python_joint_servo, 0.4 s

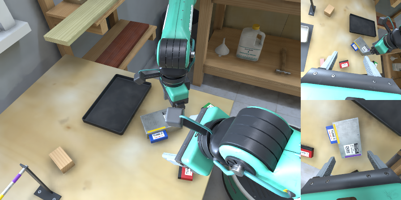R joints 85 15 -90 86 -95 88 -116, 608 7 913, 0 0 -100, 12 -99 0, 94. L joints 92 57 -87 104 103 -54 6, 643 200 1046, 33 -57 -75, -66 -71 25, 76. Torso joints 610. Camera 721 464 1485, -7 -66 -75, -98 18 -7
right.servo_j([1.483, 0.265, -1.570, 1.494, -1.661, 1.541, -2.032])
right.gripper.move(0.094)
left.servo_j([1.604, 0.995, -1.522, 1.816, 1.790, -0.942, 0.110])
left.gripper.move(0.076)
torso.move(0.610)

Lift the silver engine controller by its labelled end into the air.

right.servo_j([1.432, 0.261, -1.602, 1.474, -1.706, 1.490, -2.041])
left.servo_j([1.533, 0.999, -1.487, 1.812, 1.833, -0.850, -0.037])
left.gripper.move(0.069)
